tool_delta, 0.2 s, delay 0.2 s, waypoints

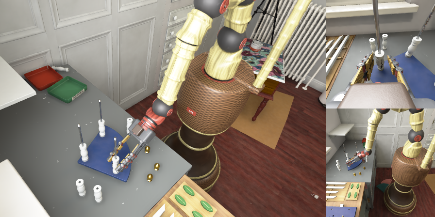R -72 772 466, -57 53 -63, -74 1 68, 46. Base. Camera 1628, 10 70 71, 99 -14 0

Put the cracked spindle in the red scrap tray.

R499500500500500500476
